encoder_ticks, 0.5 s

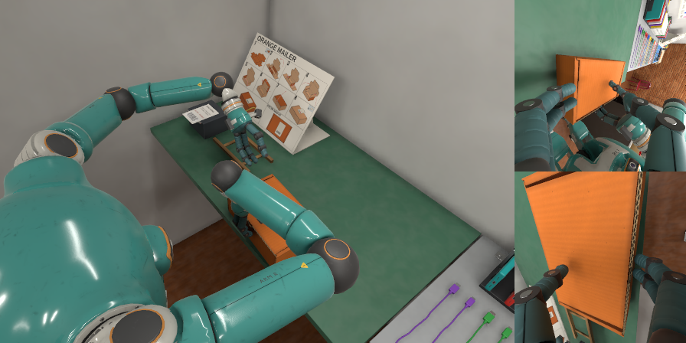R joints 99 32 -76 111 -123 94 102, 463 23 77, 43 -2 -90, -90 3 -43, 95, tips 0 -56 146, 12 56 147, -12 56 147. L joints 69 64 -39 85 -59 72 -61, 545 160 157, 0 -79 -62, 4 -62 78, 69, tips 0 43 145, 12 -43 146, -12 -42 147. Torso joints 435. Base. Camera 84 -443 840, 43 57 -70, 81 -59 2
3170,2407,1182,3311,652,3116,3209,95,0,-56,146,12,56,147,-12,56,147,2834,2780,1610,3018,1382,2869,1353,69,0,43,145,12,-43,146,-12,-42,147,435,0,0,2048

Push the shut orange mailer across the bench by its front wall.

3168,2424,1187,3258,650,3064,3125,93,0,-56,146,12,54,147,-12,54,147,2834,2780,1610,3018,1382,2869,1353,68,0,43,145,12,-43,146,-12,-42,147,435,0,0,2048
